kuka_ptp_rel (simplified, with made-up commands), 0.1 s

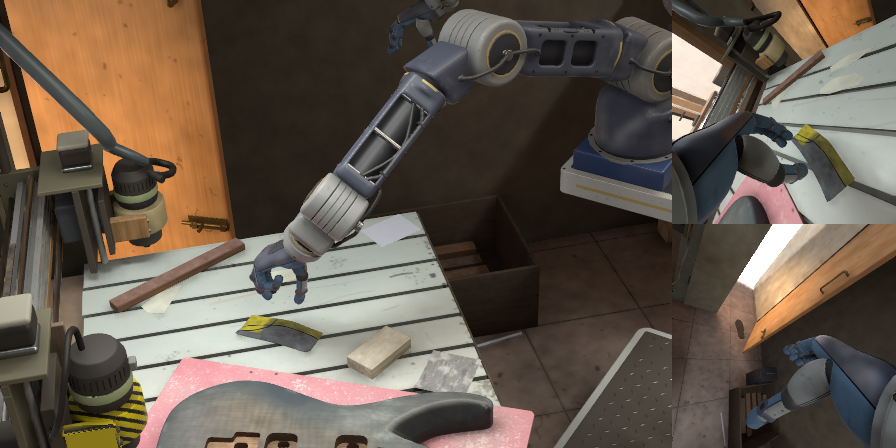R joints -39 24 -4 114 -61 22 90, 648 127 998, 0 0 -100, 100 0 0, 81, tips 13 -10 103, 18 89 104, 3 90 105, -11 90 102. L joints 67 63 -8 59 54 51 -94, 511 735 885, 0 0 -100, -99 -16 0, 35, tips 13 -16 104, 20 -63 105, 5 -63 105, -8 -34 56. Torso joints 544. Camera -395 1760 1914, 51 -66 -55, -82 -57 -7

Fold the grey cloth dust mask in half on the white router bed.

L: PTP_REL {A1 -0.07, A2 0.79, A3 0.31, A4 -0.19, A5 0.18, A6 -0.65, A7 -0.33}
L: GRIP(35.2)
